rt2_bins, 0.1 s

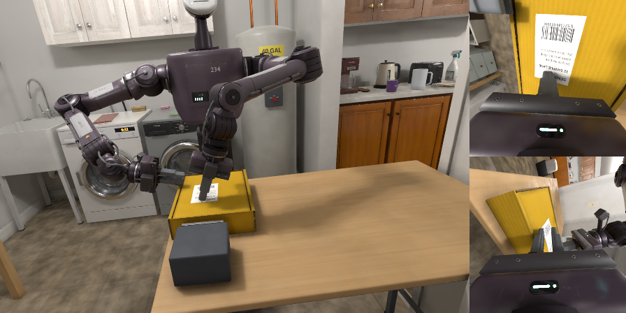R 391 -123 93, 4 97 -25, 17 24 96, 14. L 500 -52 79, -2 -35 -94, 5 94 -35, 0. Base. Camera 1169 -1 436, -93 7 -35, 10 99 -8

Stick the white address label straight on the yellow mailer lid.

0 126 126 127 120 120 130 223 128 128 128 128 128 128 254 128 128 128
